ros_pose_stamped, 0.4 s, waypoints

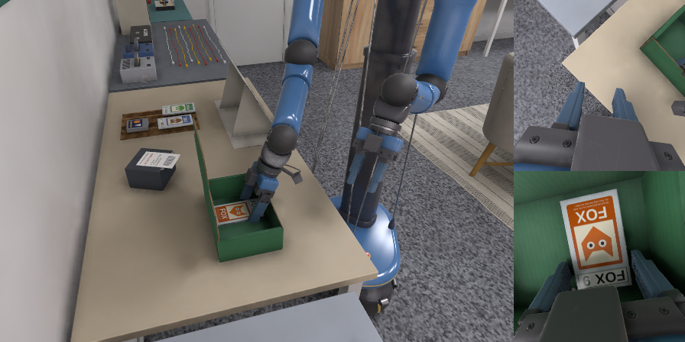R 619 -34 820, 33 -23 -91, -58 -82 0, 89. L 519 232 972, 51 0 -86, 2 -100 0, 42. Base. Camera 1183 479 1492, -62 -53 -58, -64 77 -1
right_pose: {position: {x: 0.6190, y: -0.0344, z: 0.8196}, orientation: {x: 0.932, y: -0.296, z: 0.199, w: 0.063}}
right_gripper: {position: 0.0892}
left_pose: {position: {x: 0.5188, y: 0.2320, z: 0.9719}, orientation: {x: -0.965, y: -0.008, z: -0.264, w: 0.000}}
left_gripper: {position: 0.0423}
base: {forward: 0.0000, left: 0.0000, turn_left: 0.000}

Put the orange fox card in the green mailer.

right_pose: {position: {x: 0.6187, y: -0.0354, z: 0.8232}, orientation: {x: 0.932, y: -0.297, z: 0.198, w: 0.062}}
right_gripper: {position: 0.0884}
left_pose: {position: {x: 0.5190, y: 0.2320, z: 0.9770}, orientation: {x: -0.965, y: -0.008, z: -0.263, w: 0.000}}
